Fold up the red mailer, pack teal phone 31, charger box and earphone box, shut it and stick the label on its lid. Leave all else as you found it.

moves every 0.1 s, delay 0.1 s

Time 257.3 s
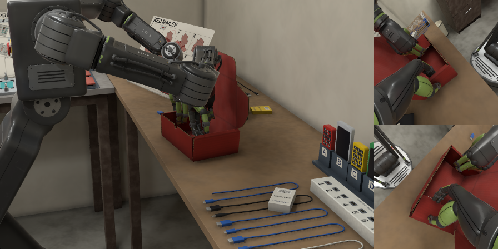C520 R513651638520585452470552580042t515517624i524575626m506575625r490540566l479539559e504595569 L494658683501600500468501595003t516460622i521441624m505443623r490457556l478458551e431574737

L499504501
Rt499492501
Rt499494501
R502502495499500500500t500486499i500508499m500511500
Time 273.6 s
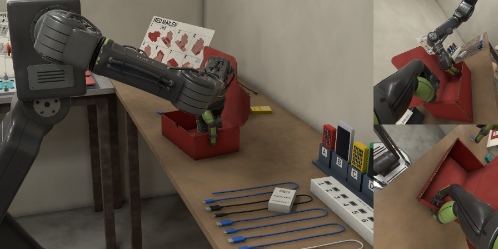C520 R519657633519590460462544582007t516536622i524557623m508559623r490543556l478542551e504597561 L491636676548577458442564550000t523454582i517450625m506456576r490461571l478462562e393588740

Li500499500m500500499e496506498
Li500501500
Li500503499e494511496
Li500503499
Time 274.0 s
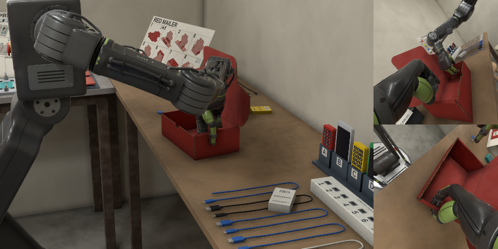C520 R519657633518590460462544581007t516536622i524557623m507559623r490543556l478542551e504597561 L491636676548577458442564550000t521455581i517451625m506456574r490460566l478461559e392589740

Li500501500e493512495
Le492514494
L499499499500499500500i500499500e492514493
L500500495500497499500e494513494
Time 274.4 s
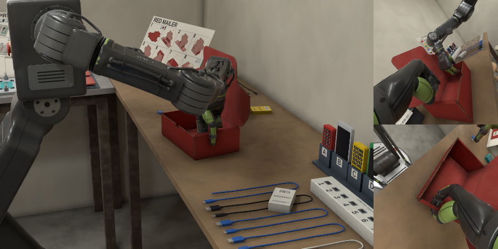C520 R519657633518590460462544581007t516536622i524557623m507559623r490543556l478542551e504597561 L491636676548577458442564550000t521455581i517453624m506456574r490460566l478461559e389594738

L503503482499491498500e500513494
L505506470499485498500i500502500
L506506466499482498500e514517493
L506506467499482497500i500501500e517524489
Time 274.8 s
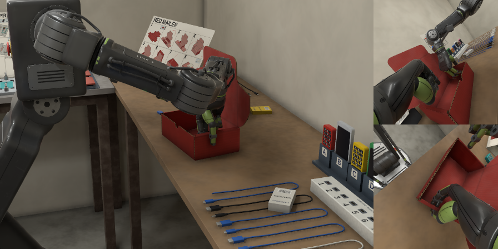C520 R519657633518590460462544581007t516536622i524557623m507559623r490543556l478542551e504597561 L493638670555576464437565542000t521455581i517453624m506456575r490460566l478461559e389600735

L506505469499482497500i500498501
L506504472499481498500i500498501
L505504475500481500500
L505504478500482500500
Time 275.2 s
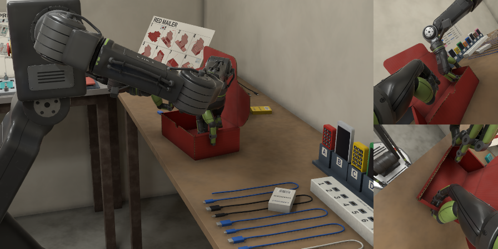C520 R519657633518590460462544581007t516536622i524557623m507559623r490543556l478542551e504597561 L496641656566573481430569520000t521455580i517452625m506456575r490460566l478461559e396613728

L505503480500482500500e512536463
L506502481500481500500e513535459
Rt506536481i497484493 L507502481500481501500
L508502479501481501500
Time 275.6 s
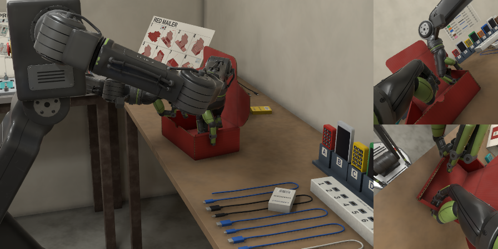C520 R519657633518590460462544581007t516536622i524557623m507559623r490543556l478542551e504597561 L499642650568573497427568503000t521455580i518452625m506456575r490460566l478461559e401628713

L511502475501482501500
L513501470500484501500
L516501465500490501500e527513450
L517501465e529504465
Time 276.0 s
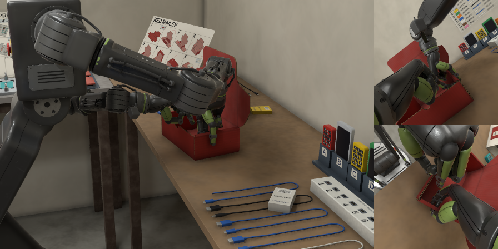C520 R519657633519590460462544582007t517536622i525557623m507559623r490543556l478542551e504597561 L504644638565574515428567482000t521455580i518452625m506456575r490460566l478461559e408641689

L513500475500499500500e521501478
L506500486
hold
L500499499
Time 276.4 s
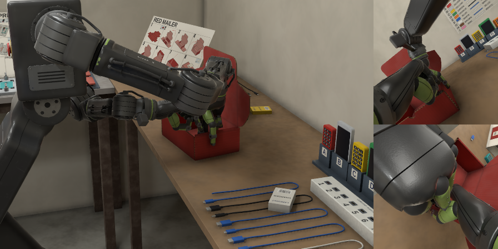C520 R519657633519590461462544582007t517536622i525557623m507559623r490543556l478542551e504597561 L509644629564575517428567481000t521455580i518452625m506456575r490460566l478461559e416642677

hold
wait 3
L499499501
L498499502
hold
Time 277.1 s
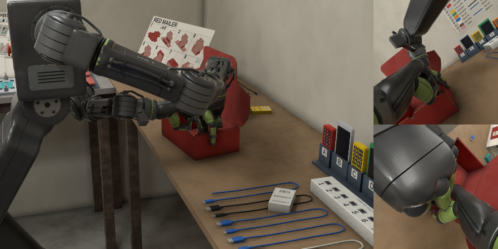C520 R519657633519590461462544582007t517536622i525557623m507559623r490543556l478542551e504597561 L509644629565574517428567481000t521455580i518452625m506456575r490460566l478461559e417642677

hold
hold
L499504499
L499508498
R499504497 L499508498
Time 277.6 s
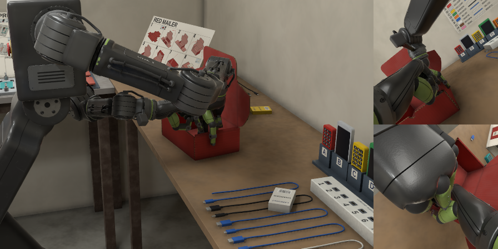C520 R519657633519590461462544582007t517536622i525557623m507559623r490543556l478542551e504597561 L509645629565574517428567481000t521455580i518452625m506456575r490460566l478461559e416642678

R499505497 L499506499
R499506497i495483492 L499505500
R499507497 L500505501
L500506501501500500500i500502499
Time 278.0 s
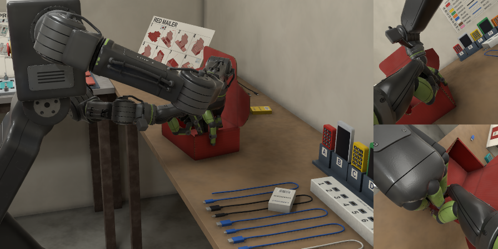C520 R519657633519590461462544582007t517536622i525557623m507559623r490543556l478542551e504597561 L509648628565574517428567481000t521455580i517451625m506456575r490460566l478461559e415642677

R499508497 L500508501
hold
Li500504499
hold
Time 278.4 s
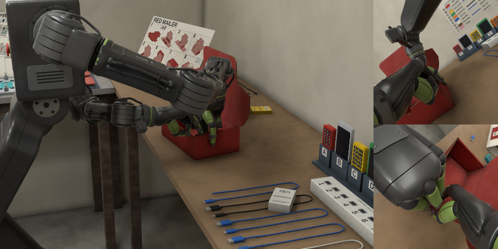C520 R519657633519590461462544582007t516536622i524556623m507559623r490543556l478542551e504597562 L508648628566573517429568482000t521455580i517447626m506456575r490460566l478461559e415642677

hold
L501506503500499501500i501507498
Li501508498
Li501508497
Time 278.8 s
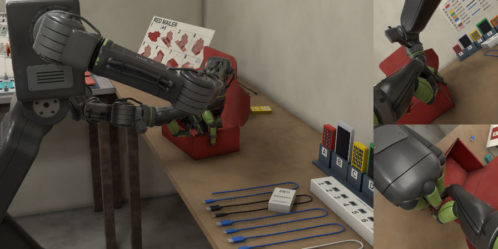C520 R519657633519590461462544582007t516536622i524556623m507559623r490543556l478542551e504597562 L509648628566573517429568481000t521455580i516448626m506456575r490460566l478461559e415642677

Li501509497
Li502510496
L500507504i502511496
L500509504i501509497
L499511505
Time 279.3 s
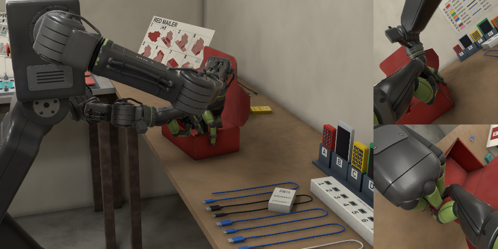C520 R519657633519590461462544582007t516536622i524556623m507559623r490543556l478542551e504597562 L509648628566573517429568481000t521455580i517448626m506456575r490460566l478461559e415642677

L499512505i501510497
L500512506i502513495
L500513507i502514495
L499513507
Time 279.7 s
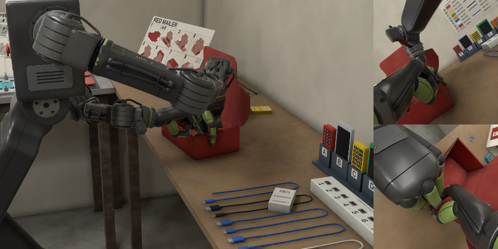C520 R519657633519590461462543582007t516536622i524557623m507559623r490543556l478542551e504597562 L508649628567573517430569481000t521455580i516448626m506456575r490460566l478461559e415642677

hold
Li502513495
Li502514495
Li503515495
hold
Li503517494
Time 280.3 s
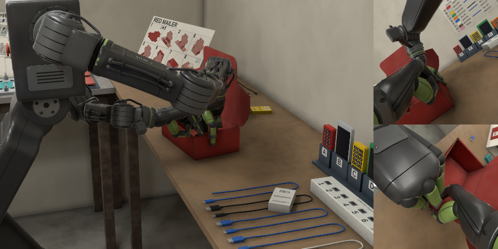C520 R519657633519590461462543582007t516536622i524557623m507559623r490543556l478542551e504597562 L509649628567572517430569481000t521455580i517448626m506456575r490460566l478461559e415642678

Li500518492
Li501519492
L499506506
L499501505i504518492
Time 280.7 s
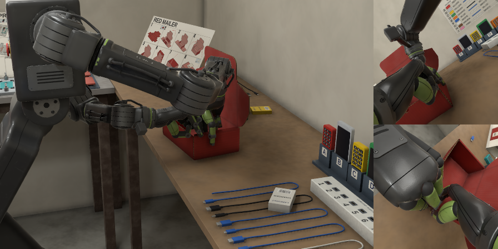C520 R518657633519590461462543582007t517536622i524557623m507559623r490543556l478542551e504597562 L509649628567573516430569481000t521455580i517450625m506456575r490460566l478461559e415642678

L499496505
Rt504537480i497485494m498483492 L499493504e504498502
L497491505i503513494
L496492506i502508496
